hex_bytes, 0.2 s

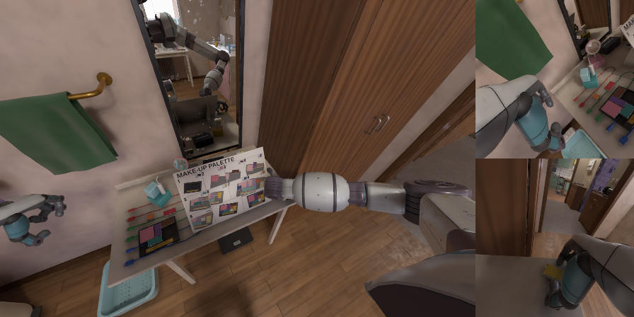R 265 757 472, 0 96 28, 100 -1 2, 22, tips 24 28 133, 25 88 135, 8 54 93. L -574 495 209, 1 100 0, 13 0 -99, 25, tips 24 -27 134, 25 -89 136, 9 -55 92. Base. Camera 759, 0 70 71, 100 0 0

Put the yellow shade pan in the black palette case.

8058017DD800800800E1D8008437F28077C27F28007FA7D1800800800800800800CAD800800800800800800800800800800800800
